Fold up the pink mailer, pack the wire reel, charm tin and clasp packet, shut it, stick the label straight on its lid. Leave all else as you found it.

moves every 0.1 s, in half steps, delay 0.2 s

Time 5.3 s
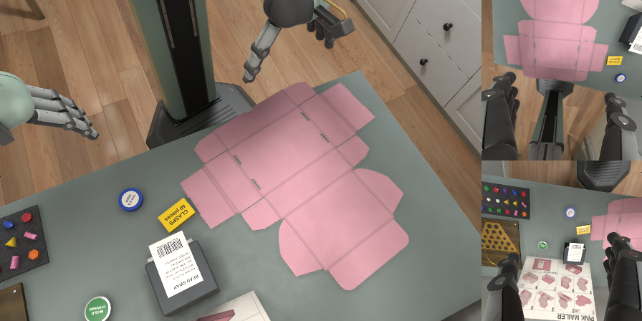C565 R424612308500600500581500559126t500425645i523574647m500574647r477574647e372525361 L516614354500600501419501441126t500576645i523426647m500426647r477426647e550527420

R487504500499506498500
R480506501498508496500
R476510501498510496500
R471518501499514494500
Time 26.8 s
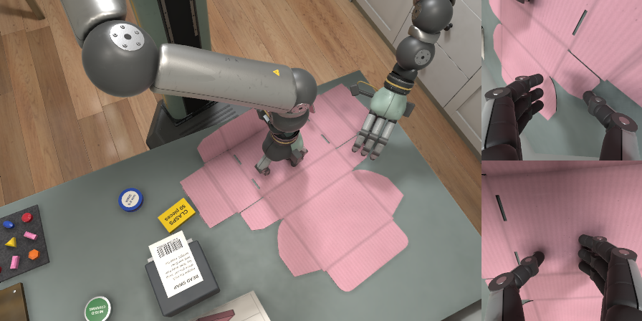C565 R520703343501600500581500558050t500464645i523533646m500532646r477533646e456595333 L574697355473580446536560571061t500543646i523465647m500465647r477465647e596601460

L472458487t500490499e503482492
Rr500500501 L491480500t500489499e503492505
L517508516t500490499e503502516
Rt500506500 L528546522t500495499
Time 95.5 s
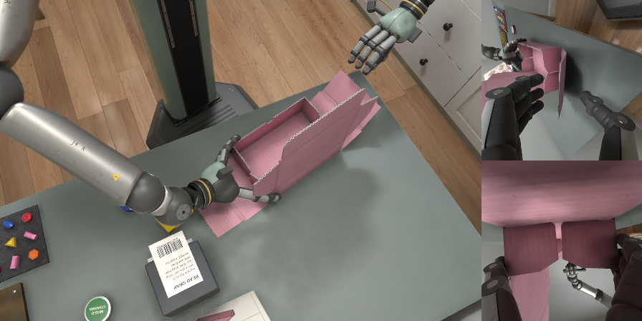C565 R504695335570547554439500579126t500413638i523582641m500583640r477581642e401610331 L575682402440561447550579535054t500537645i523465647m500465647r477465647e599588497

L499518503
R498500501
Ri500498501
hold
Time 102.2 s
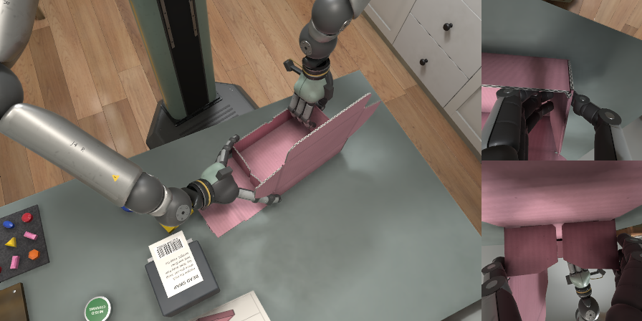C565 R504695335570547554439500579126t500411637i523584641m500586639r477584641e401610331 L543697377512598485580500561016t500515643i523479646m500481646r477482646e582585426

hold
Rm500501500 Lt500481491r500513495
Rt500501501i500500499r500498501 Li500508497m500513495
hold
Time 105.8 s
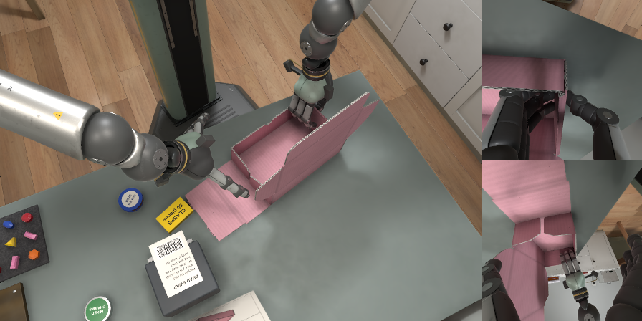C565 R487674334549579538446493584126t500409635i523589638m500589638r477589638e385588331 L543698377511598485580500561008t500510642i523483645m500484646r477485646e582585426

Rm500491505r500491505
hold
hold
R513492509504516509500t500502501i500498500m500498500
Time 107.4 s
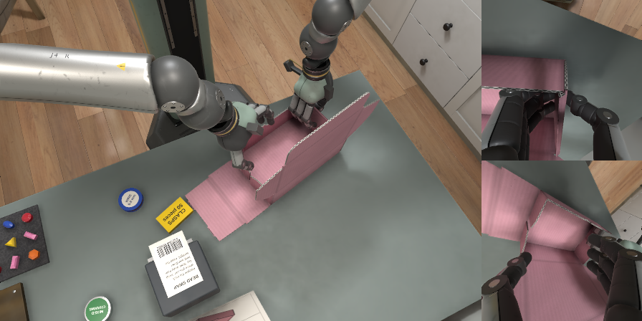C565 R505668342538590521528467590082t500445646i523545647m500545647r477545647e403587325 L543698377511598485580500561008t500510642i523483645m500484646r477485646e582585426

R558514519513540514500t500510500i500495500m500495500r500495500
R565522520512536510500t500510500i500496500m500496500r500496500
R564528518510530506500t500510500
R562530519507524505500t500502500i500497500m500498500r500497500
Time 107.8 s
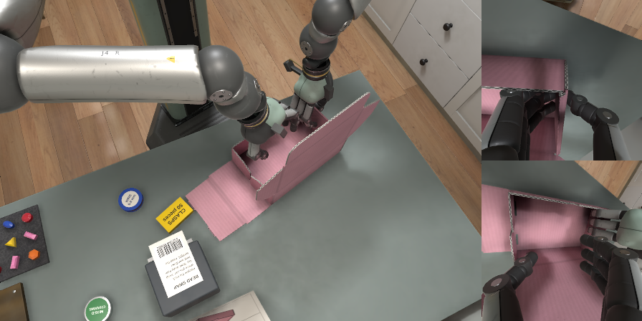C565 R517671345534592519557464574063t500455645i523535647m500536647r477535647e419589324 L543698377511598485580500561008t500511642i523484645m500485646r477486646e582585426

R559528520506518504500t500511498i500493499m500492499r500493499
R553524523505512502500t500502500i500500499m500499500r500500499
R550524525503508501500t500503500i500500499m500499500r500500499
R546522527500504500500i500503500m500503500r500503500e550512516
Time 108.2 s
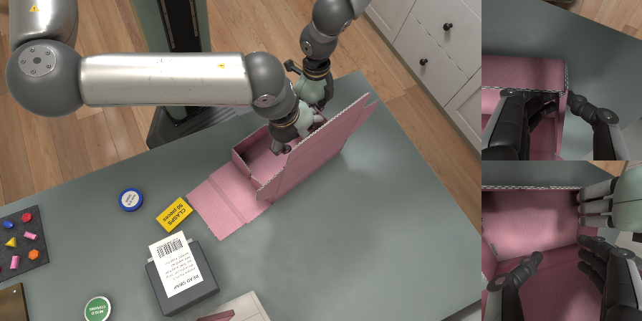C565 R531677349533592519570463561049t500464645i523530647m500531646r477530647e434594326 L543698377511598485579500561008t500511642i523484645m500485645r477486646e582585426

R543522528e548510517
R541522529e549510518
R537520526e543514519
R523510515
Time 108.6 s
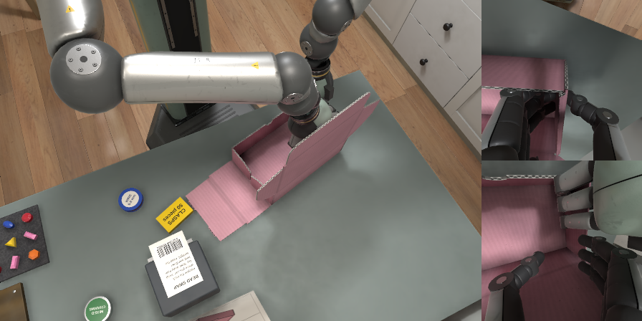C565 R541683354533593519572463559050t500465645i523533646m500533646r477532646e445598329 L543698377511598485579500561008t500511642i523484645m500485645r477487646e582585426

hold
R498498501499502498500
hold
hold
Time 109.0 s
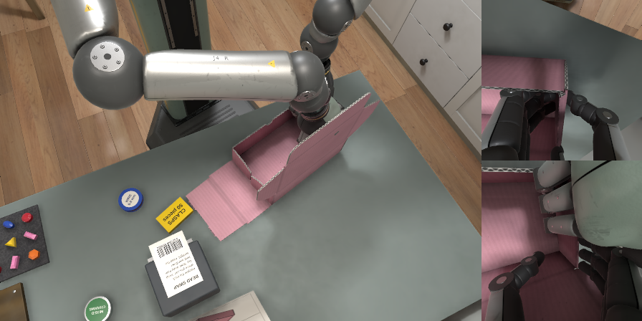C565 R546685357533592518572462559051t500465645i523533646m500533646r477533646e451600332 L543698377511598485579500561008t500511642i523484645m500486645r477487646e582585426

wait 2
R499506503 L499500503t500486495i500507498m500514494r500514494
R500516504 Lt500492498i500503499m500511495r500511495
R502520504 L499502503t500494498i500502499m500509496r500509496
R500518500 L499504503t500495499i500500499m500508497
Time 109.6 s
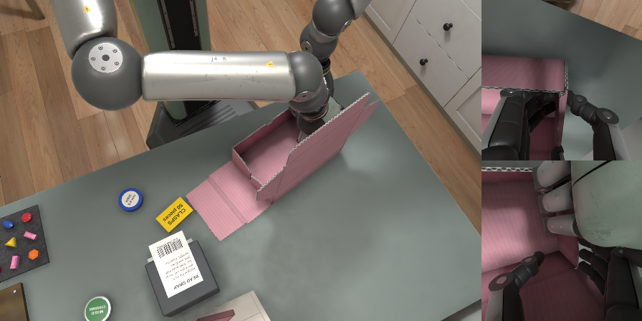C565 R546686357534592518572462559051t500465645i523533646m500533646r477533646e451601332 L543698377511598485579500561008t500511643i523484645m500485645r477487646e582585426

R494522496 L499506503t500496499i500499500m500506497r500507497
R490530494i500500501 Lt500496499m500506498
R488538493i500499502m500499501 L499506503t500495499i500499501r500506498
R488542493i500497502m500497501 L499506503m500503500
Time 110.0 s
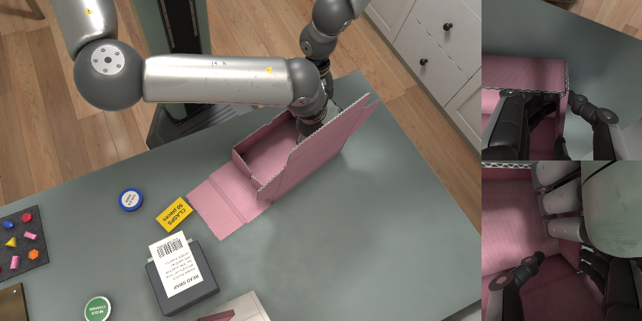C565 R546688357535592519571461558052t500465645i523534645m500534646r477533646e450602332 L543698377511598485579500561009t500513644i523484645m500486645r477487645e582585426

R488540494i500494502m500495501r500497501 L500504500i500501500r500503499
R489538496495500509500i500491501m500493501r500494501
Ri500489501m500491500r500493501 Li500502500
Ri500487500m500490500r500492501
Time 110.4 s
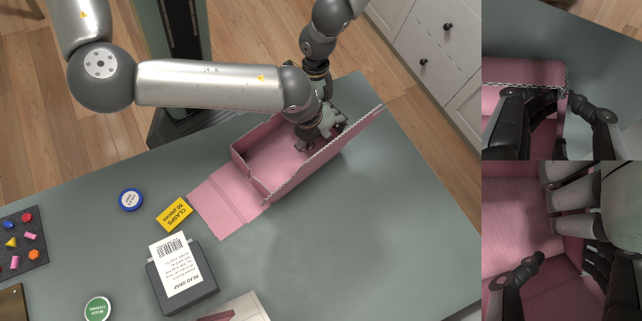C565 R545690356538590521570458558057t500465645i523541647m500539647r477538646e448604332 L543699377511598485580500561006t500512644i523483646m500488645r477489645e582586426

Ri500485500m500488500r500490501 Lr500504500
Ri500484500m500488500r500489500
R490534498i500483500m500487500 Lt500494498i500501500m500503499
R493528499i500483500m500487500r500489499 Lt500485493i500506498m500508497r500509496
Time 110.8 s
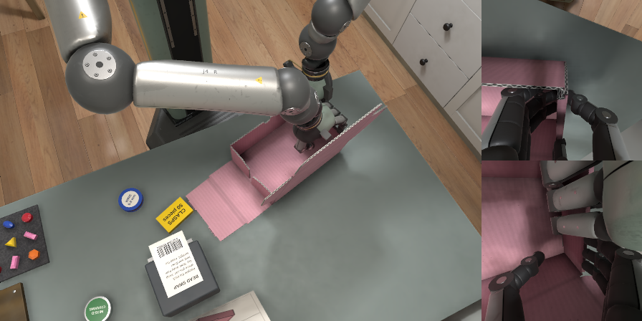C565 R545690356538590522569457558055t500465645i523540647m500538646r477537647e448604332 L543699377511598485580500561006t500512644i523485646m500488645r477489645e582586426

R495518503i500483499m500487500r500489499 Lt500476487i500511496m500513495r500514494
R497510504i500483499m500487500 Lt500474485i500511496m500514494r500516493
R497506504i500484499m500489499r500491498 Lt500474485m500514494r500516493
R494506501
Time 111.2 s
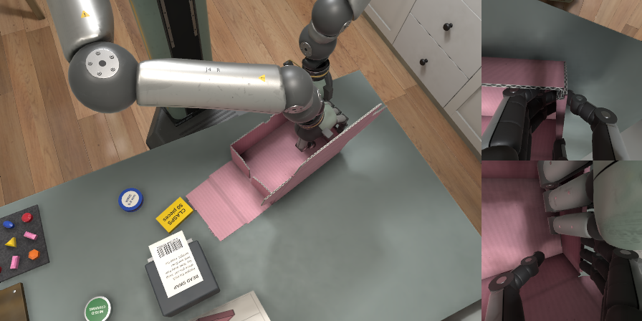C565 R546689357537591521570458558050t500465645i523534647m500533647r477533647e450603332 L543699377511598485580500560004t500510644i523488645m500489645r477490645e582586426

Rm500494499r500496499 Lm500515494
Ri500491498m500496499r500498499
Rm500497499r500499500
Ri500492498m500498499r500501500
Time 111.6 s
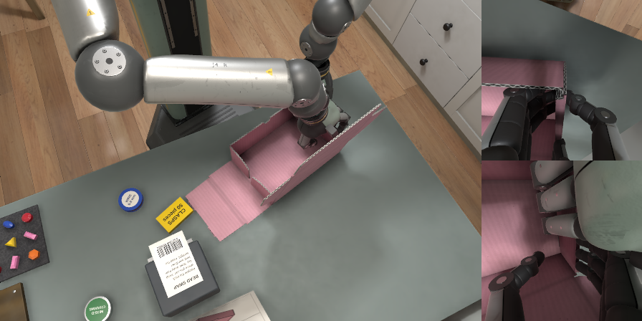C565 R547688358535592520571460558046t500465645i523529647m500528647r477528646e451602333 L543699377511598485580500560003t500510644i523488645m500489645r477489645e582586426

Ri500493498m500499499r500502500
Ri500493499m500499500r500502500 Lt500476486m500514494
R489516496i500493499m500499500r500502500 L500502500t500481491i500506498m500511496r500513495
R486524494i500493499m500499500r500503500 Lt500487494i500503499m500508497r500510496
R482534491i500493499m500499500 L500504500t500491496i500501499m500506498r500508497
R482542491i500492499m500499500r500502501 Lt500493497i500499500m500504499r500506498
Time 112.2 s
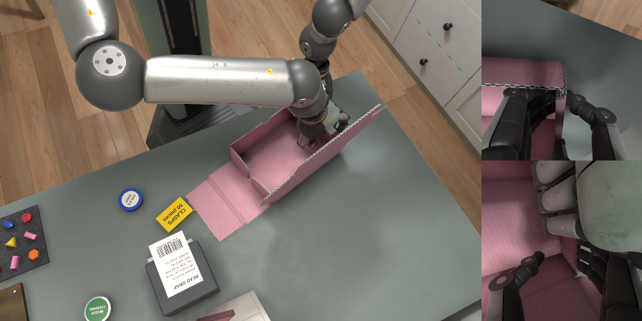C565 R546689358535592520571461558048t500465645i523531646m500530646r477530646e451602333 L543699377511598485580500560004t500510644i523488645m500489645r477489645e582586426

R483542493 Lt500495498i500499500m500503499r500505498
Lt500496499i500499501
Ri500486500m500493501r500497500 Lt500497499i500499501m500502500r500504499
Ri500484500m500492501r500496500
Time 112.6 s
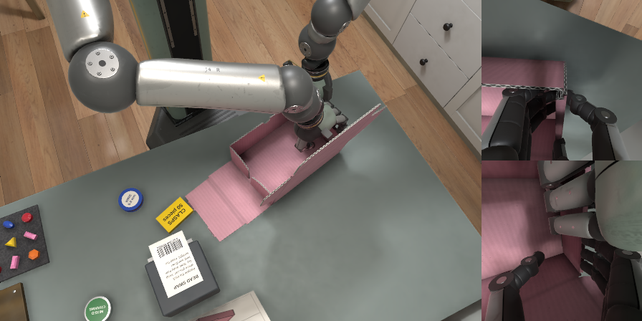C565 R545690356537590521570458558055t500465645i523538646m500537646r477536647e448604332 L542699377512598485580500560005t500511644i523486645m500488645r477489646e582586426

Rm500491501r500495500 L501504502t500497499i500499500
Ri500482499m500490501r500494500 Lt500498499r500504499
Ri500481499m500490501 Li500499500m500502499
R488540497i500481499m500489501r500493499
R488546497i500480499m500489501 Lr500504499
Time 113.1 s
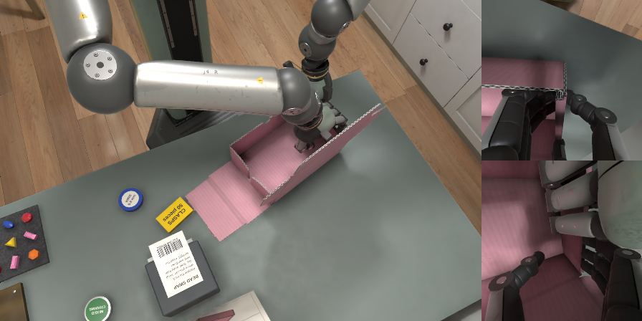C565 R545690356538590522569457558054t500465645i523538646m500536646r477536647e448604332 L543699377511598485580500560006t500511644i523485646m500487646r477488646e582586426

R488548497m500488501r500493499
R487548495i500479498r500493499
Ri500479498m500488501
Ri500478498m500487501r500492499 Lr500503499
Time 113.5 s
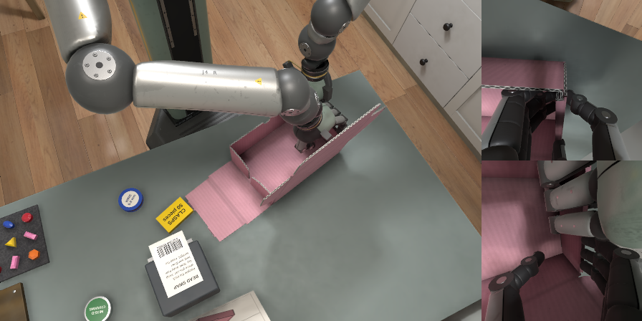C565 R545690357538589523569456558053t500465645i523537646m500536646r477535647e448604332 L542699377512598485580500561006t500512644i523485646m500487646r477488646e582587426

hold
Ri500477498m500487501r500492499
Ri500477497m500487501
R487552495r500492499
R484558494i500477497m500487501
R484558494i500477497
Ri500476497m500487501
Ri500476496m500486500 L502502499
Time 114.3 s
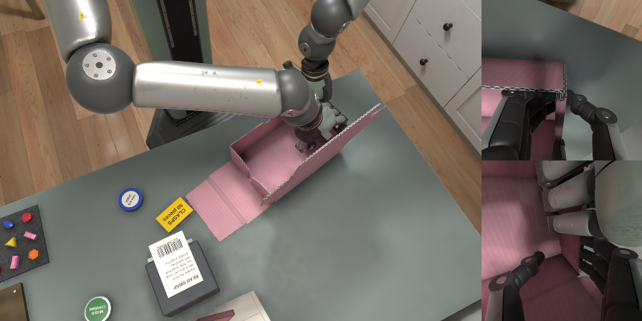C565 R546690357539589523568455558052t500465645i523535647m500534646r477534647e447605332 L542699377512598485580500561007t500511644i523485646m500487646r477488646e582587426

R484558494
Ri500475496
hold
hold
Ri500475496m500486501
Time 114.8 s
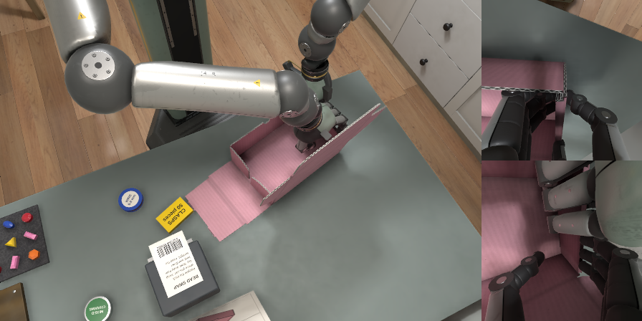C565 R546690357539589524568455558051t500465645i523535646m500534646r477533647e447605332 L542699377511598485580500561006t500511644i523485646m500487646r477488646e582587426

R484556494t500498500i500477497m500489501r500495499 Lt500496499r500504499
R485552496r500496499 Lt500492497i500502499m500504499r500506498
R487544495i500478497 Lt500489495i500504499m500506498r500508497
R488538497m500490502r500496499e529496508
R490532498m500490501r500497499
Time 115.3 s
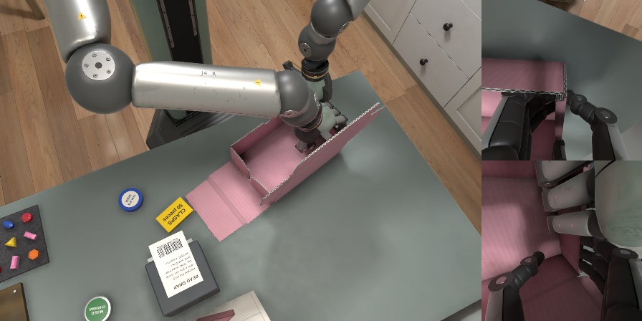C565 R546690357539589523568455558052t500464645i523535647m500534646r477533647e448605332 L542699377511598485580500561006t500511644i523485645m500488646r477488646e582587426

R490526498m500491501 Lr500508497
R491520500i500480496m500492501r500499500
R495510503m500493501
R496498502i500482496m500495501r500503501
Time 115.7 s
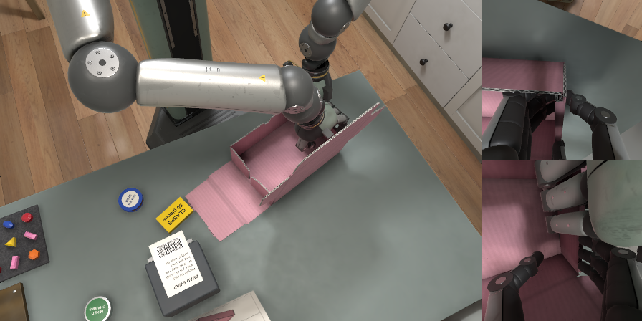C565 R546689357537590522570458558051t500463645i523533647m500532647r477531646e449603332 L543699377511598485580500560005t500510644i523486645m500488646r477488646e582587426

R487480495i500484496m500497501r500504501
R472460484495500503500i500486496m500501500 L504500505
R448452465496502500500i500497499m500505499 L515500513
R429454454496504497500i500513502m500507499 L524502522
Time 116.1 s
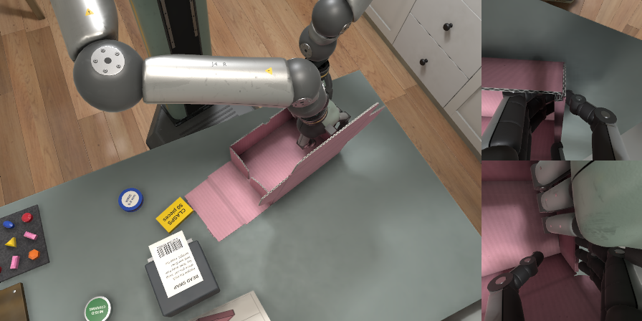C565 R545686356534592519571461558047t500463645i523520645m500527648r477534647e448600331 L543699377511598485580500560005t500510644i523486645m500488646r477488646e582586426

R422454453501512493500i500517503m500506499 L531502527e516492523
R426456462506520490500i500514502 L531500527e519490526
R436462473510524488500 L533502526
R452468483512524488500m500501500 L533502526
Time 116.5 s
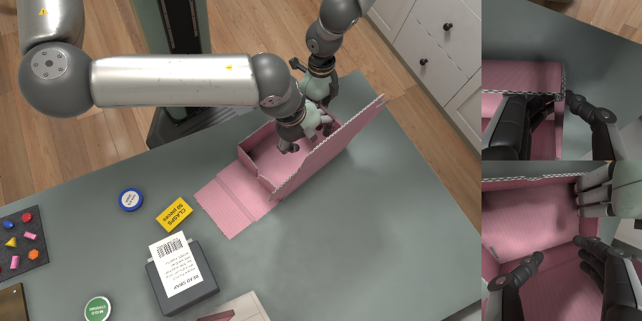C565 R530675347539591516574459553053t500463645i523530646m500534647r477535647e427596325 L548699381511598485580500560005t500510644i523486646m500488646r477489646e587585432

R474482493507516492500e453496500 L533500526
L529502524
L519502515
R501500502
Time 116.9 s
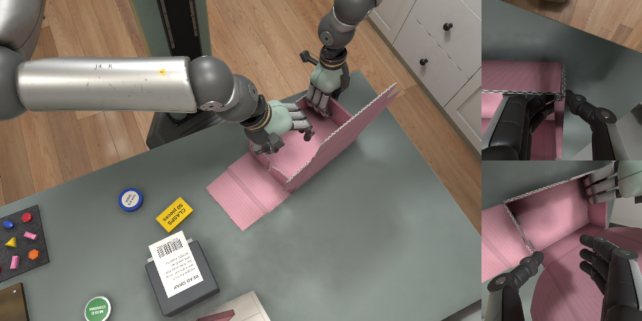C565 R521670343548587516577450540054t500463645i523535647m500535647r477535647e415595325 L555699387511598485580500561005t500510644i523486646m500488646r477489646e591584439

hold
hold
hold
R498500501 Lt500491496
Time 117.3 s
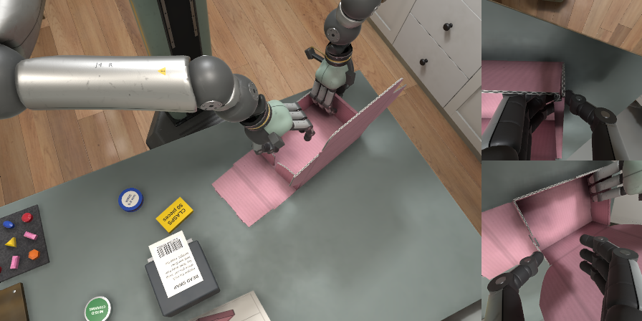C565 R522670343547587516577451540054t500463645i523535647m500535647r477535647e415595325 L556699388511598485580500561005t500510644i523486646m500488646r477489646e592584440

R488500490503506496500 L498498501t500496498i500502499m500503499r500503499
R476498478506510495500 Lt500501500i500499500m500500501r500500501
R469498473506512495500 L497496499m500499500r500499500
R470500470505512493500 L497494499i500499500
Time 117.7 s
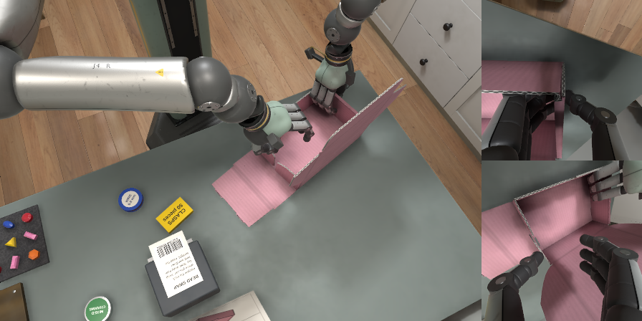C565 R520670341549586515578449537054t500463645i523535647m500535647r477535647e410595325 L556699388511598485580500561006t500511644i523486646m500487646r477489646e592584440

R471502472505512493500 L497494499t500501500i500499500m500499499r500499499
R471506472505512493500 L498494501i500498500m500498500r500498500
R471508472505510493500 L498494501t500506500i500494500m500494500r500494500
R471510472506510495500 Lt500512500i500490500m500491500r500491500
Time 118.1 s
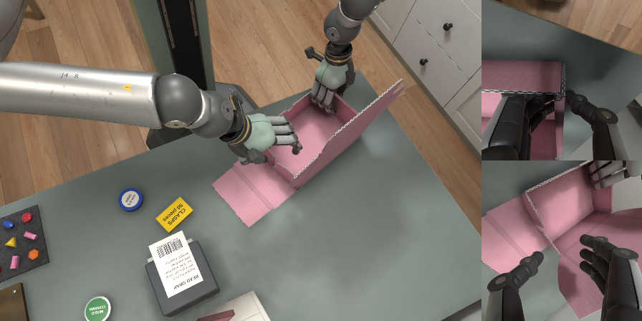C565 R514670335555582515578444528054t500463645i523535647m500535647r477535647e400596327 L556698388511598485579500561009t500513644i523484646m500486646r477487646e591583440

R472514474505508496500 L498500496504498503500t500514500i500488500m500488500r500488500
R475522476503506496500 L500504491507496505500t500514501i500487501m500488501r500488501
R475526476503504496500 L500508491508496507500t500513501i500488501m500488501r500488501
R476526478501504497500 L500508491508498507500i500493500m500493500r500492500
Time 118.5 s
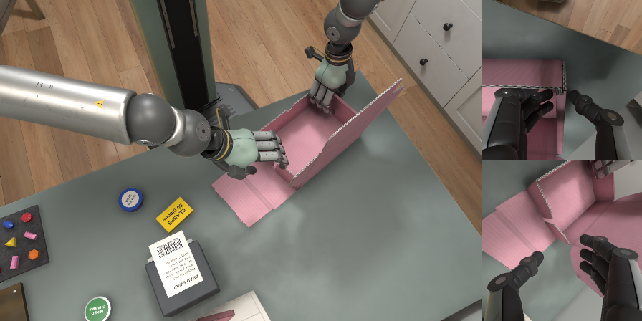C565 R508673328559580514577440520054t500463645i523535647m500535647r477535647e393598330 L556698387510599487579500562030t500523644i523474646m500476646r477477646e591583439

R475528481 L500506491510498506500t500506500i500497500
R478530482 L501506493510496506500i500501500m500499500
R479534484 L501506493508496507500r500499500
R481532483e503506501 L500508491508496507500
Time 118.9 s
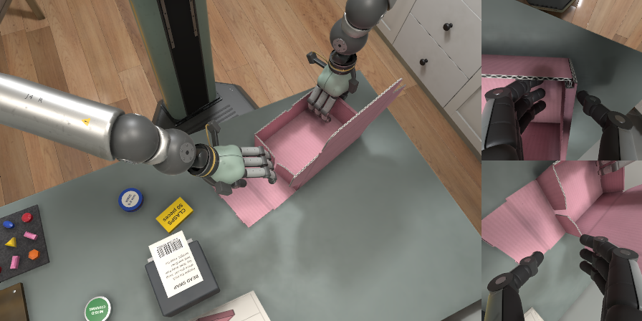C565 R503679323560579513577438518054t500463645i523535647m500535647r477535647e390599331 L556700385506600493578500563048t500533645i523465646m500467646r477468647e589584437

R481534485e503506501 L501512493507498505500
R481532483502500499500e503508501 L501516497
R479534484 L500518500501500502500
R484528485 L501518502
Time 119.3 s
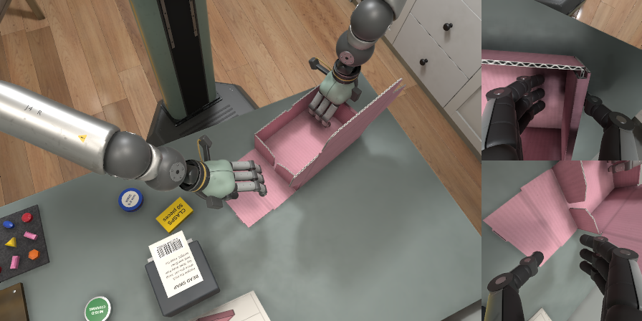C565 R498688318560579514577438518054t500463645i523535647m500535647r477535647e389601332 L556703383500600500576500565050t500535645i523467647m500467647r477467647e587587433

R490520494 L502518504
Lr500497501
R502500499 Li500497501m500497501r500496501
hold
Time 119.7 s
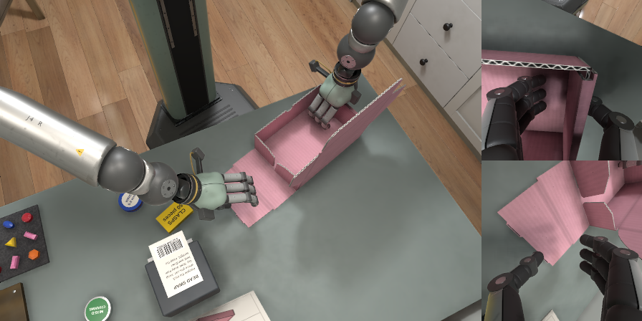C565 R495693316560578514576438517054t500463645i523535647m500535647r477535647e389602332 L556703382499600499576501565048t500535645i523469646m500469646r477470646e588587434

L503516505503498496500i500496502m500496502r500495502
Lr500494502
R503498501 Lm500495502
Li500496502r500494502
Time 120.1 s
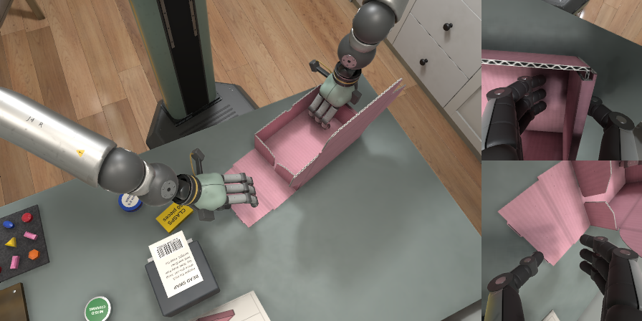C565 R495693316560578514576438517054t500463645i523535647m500535647r477535647e389602332 L556703382498600499576502565048t500535645i523469646m500469646r477469646e588587434

Li500495502m500495502r500493502
Lm500494502
Li500495502r500493502
Lr500492502
R503510501 L502520504i500495502
R504532500 L501522502m500494502
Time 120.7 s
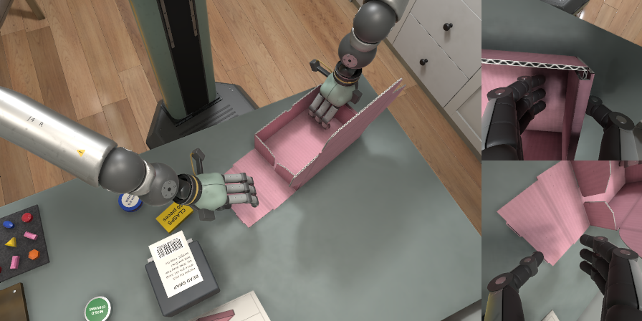C565 R495693316560578514577438517054t500463645i523535647m500535647r477535647e389602332 L556703383498600499576502565049t500535645i523468646m500468646r477468646e588587434

R511536504 L501524502
R520518510 Li500495502r500492502
R522502514 Li500494502m500493502r500491502
hold
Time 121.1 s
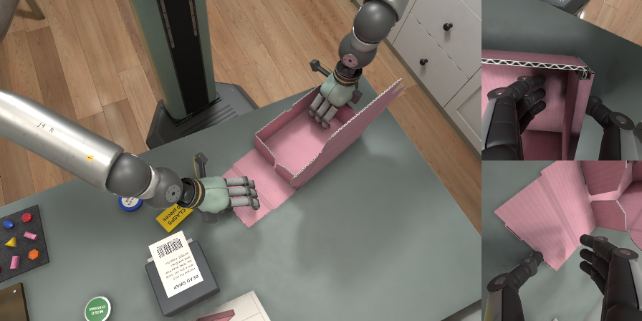C565 R496698316560579514577439517056t500461645i523535647m500535647r477535647e392605332 L556703383498600498576503565049t500535645i523468647m500468647r477469646e588587435

Rt500504500 Li500493502r500489502
Rt500506500 Lm500491502
Li500492501r500489501
R512500510t500507501 Lm500491501r500488501
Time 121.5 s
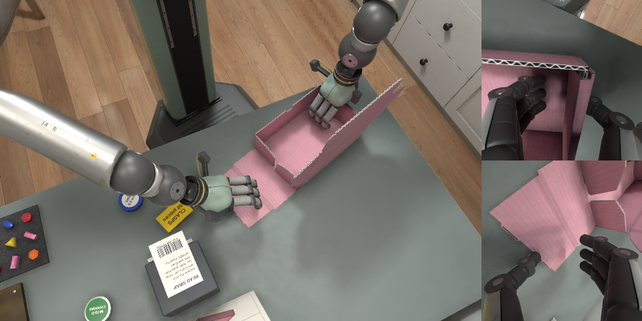C565 R497697316559580513578440518059t500459645i523535647m500535647r477535647e393605332 L556703383498600498576503565048t500535645i523468647m500469647r477469647e588587435

R512490510t500508501 Lm500491501
R511478513t500509500 Li500492502m500491502
R511468514t500512500 L499522503m500491502r500489502
R513464518t500513499
R517464521t500514499 Lm500491502
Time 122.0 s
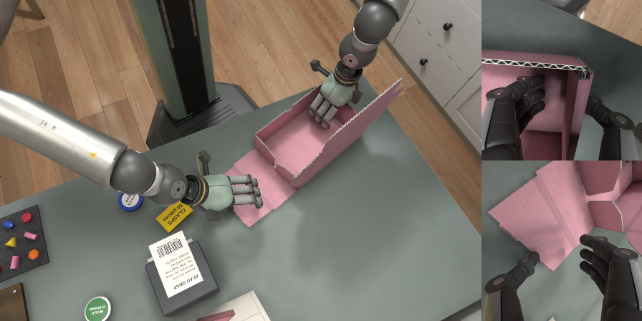C565 R497695316559580513577439518061t500457646i523535647m500535647r477535647e391604332 L556703383498600499576503565050t500535645i523467646m500467646r477467646e588587435

R521466525t500515499
R525470528t500515498 Li500492502m500491502
R527474529t500514498
R530480530t500512498
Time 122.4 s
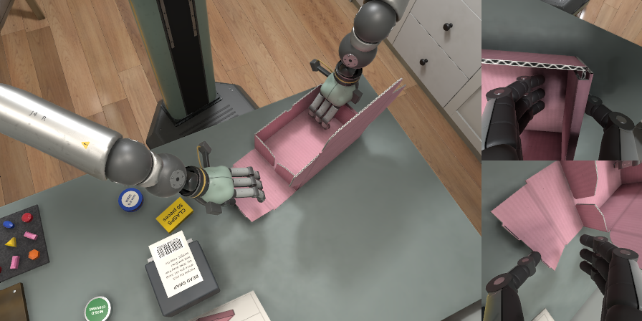C565 R499687318559580513578440518057t500461645i523535647m500535647r477535647e390601331 L556703383498600499576502565050t500535645i523467646m500467646r477467646e588587435

R516488515503500496500e501492497 Lm500491502
R488492488t500504500 Lr500490502
R469508473t500494501
R467540474t500491502 Li500493502
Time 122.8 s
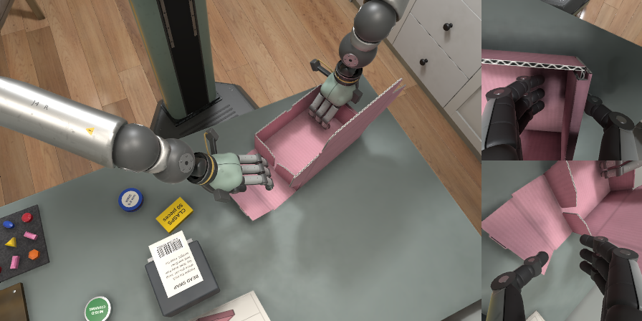C565 R502683322560579514577439518045t500472643i523535647m500535647r477535647e390599331 L556703383498600498576503565051t500535645i523466646m500466646r477466646e588587435

R473564480t500491501 Li500494502m500492502
R478568482 Lr500492502
R490552494
R507524510 Lm500492502
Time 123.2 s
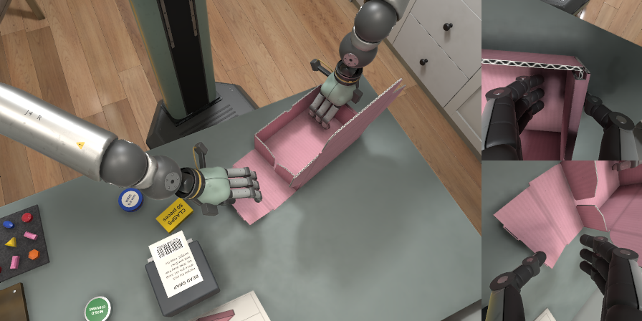C565 R495692316560579514577438518052t500465645i523535647m500535647r477535647e389603332 L556703383498600498576503565051t500535645i523466647m500466647r477466647e588587435

R515500517500498500500 Li500494502m500492502r500492502
R514482515501496497500
R513466514502492495500
R516456519504486489500 Lr500493502
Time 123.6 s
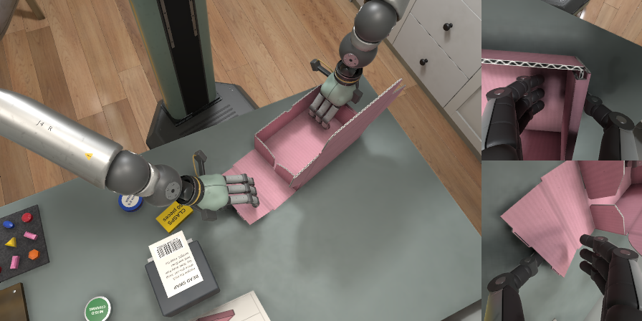C565 R496697318560578515576438518054t500463645i523535647m500535647r477535647e391605332 L556703383498600498576503565051t500535645i523466647m500466647r477466647e588587435

R523448524505482487500 Li500494502m500492502
R530440530506478484500
R536432538506476484500 Li500494502
R543430543507476483500e517484489 L499524503
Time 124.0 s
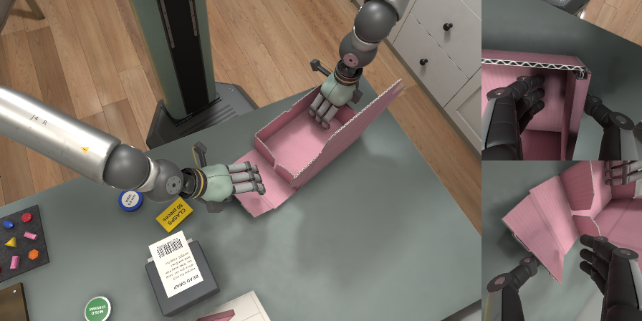C565 R500686323565572524568431525055t500462645i523535647m500535647r477535647e390602332 L556703383498600498576503565050t500535645i523467647m500467647r477466647e588587435

R551432551506476481500 Lr500492501
R557444554506476481500 Lm500492501
R563456561507474483500 Lr500493501
R565472562507474483500
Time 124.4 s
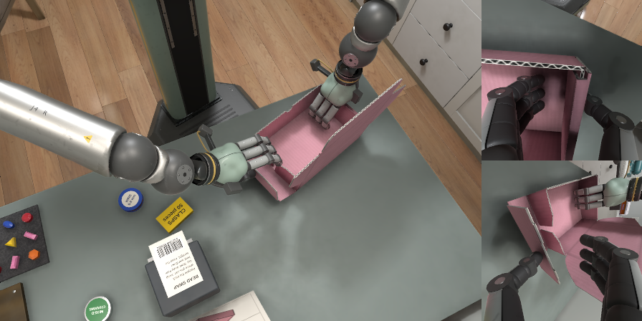C565 R510671333568562539553422533055t500462645i523535647m500535647r477535647e395600329 L556703383498600498576503565050t500535645i523467647m500467647r477467647e588587435

R544472541503482488500t500502501 Li500494501
R502458504496492500500
R474452479488500512500
R473462476484502517500t500501500
